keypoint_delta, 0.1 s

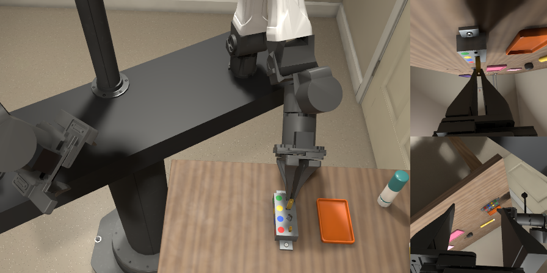R -199 522 358, 56 81 15, 48 -47 74, 75. L 161 651 378, -5 60 -80, 100 1 -6, 7. Camera 708, 0 79 62, 100 0 0

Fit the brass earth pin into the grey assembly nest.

R500500500 L500502500495500501504500500
